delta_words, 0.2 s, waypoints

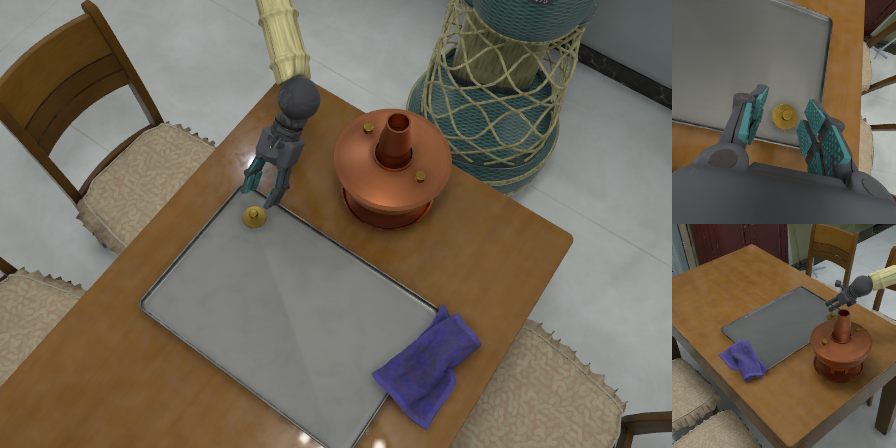R -156 1270 646, -37 77 -52, -81 1 59, 50. Camera 2181, 0 91 41, 100 0 0

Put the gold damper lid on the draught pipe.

R left 17 down 22 away 4 tipaway 0
